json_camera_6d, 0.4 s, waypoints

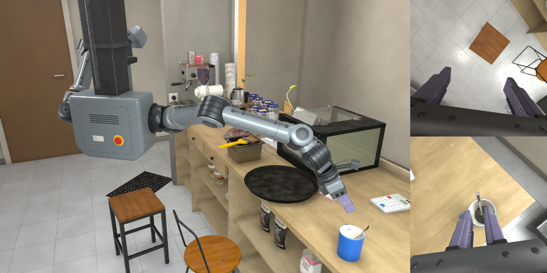R 467 226 1056, 58 79 20, -17 36 -92, 23. L -611 -301 1981, 9 92 39, 82 16 -56, 94. Base. Camera 792, -2 -93 -36
{"right": {"position": [0.467, 0.226, 1.056], "rotation": [0.797, -0.501, -0.337, -0.166, 0.355, -0.920], "gripper": 0.023}, "left": {"position": [-0.611, -0.301, 1.981], "rotation": [0.572, -0.364, 0.735, 0.815, 0.157, -0.557], "gripper": 0.094}, "base": [0.000, 0.000, 0.000]}

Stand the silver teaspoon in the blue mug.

{"right": {"position": [0.462, 0.214, 1.053], "rotation": [0.799, -0.497, -0.337, -0.164, 0.359, -0.919], "gripper": 0.023}, "left": {"position": [-0.612, -0.301, 1.981], "rotation": [0.572, -0.364, 0.735, 0.815, 0.157, -0.558], "gripper": 0.094}, "base": [0.000, 0.000, 0.000]}
